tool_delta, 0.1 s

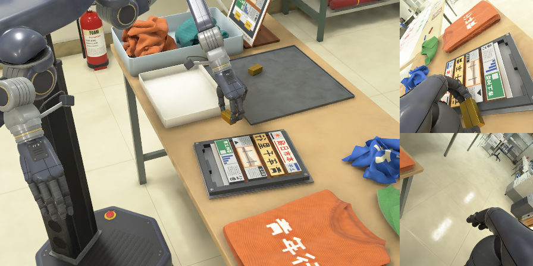R -341 797 858, 0 100 0, 52 0 -86, 96, tips 15 -12 123, 21 106 124, 4 106 125, -13 107 122, -28 104 102. L 55 964 1389, 0 100 0, -55 0 84, 46, tips 15 -16 124, 24 -76 125, 7 -77 125, -10 -42 56, -22 -42 51. Base. Camera 1063, -2 60 80, 100 4 0

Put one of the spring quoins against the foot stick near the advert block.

R500500500500500500500r500500500 L553476499500500521485t501488498i499506499m500506498r500500501l501500501 B500500500
